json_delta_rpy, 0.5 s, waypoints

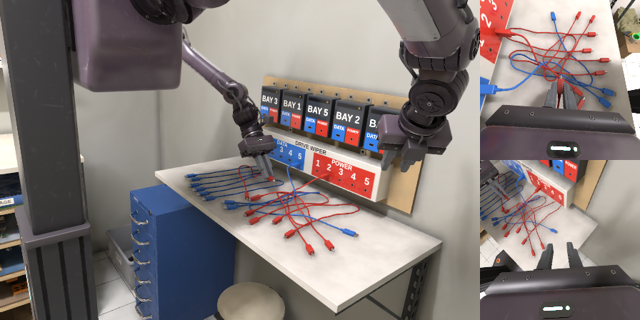R 453 -394 239, 43 43 -79, 71 -71 0, 27. L 487 14 75, -2 -64 -77, -100 3 0, 11. Base. Camera -198 -737 453, 58 75 -31, 80 -59 5

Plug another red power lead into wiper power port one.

{"right": {"position": {"x": -0.4, "y": 0.0, "z": -0.3}}, "left": {"position": {"x": 12.4, "y": -24.3, "z": 8.1}, "rotation": {"roll": 0.0, "pitch": -0.2, "yaw": 32.3}, "grip": 0.00}, "base": {"forward": 0.3, "left": -0.2, "turn_left": 0.0}}
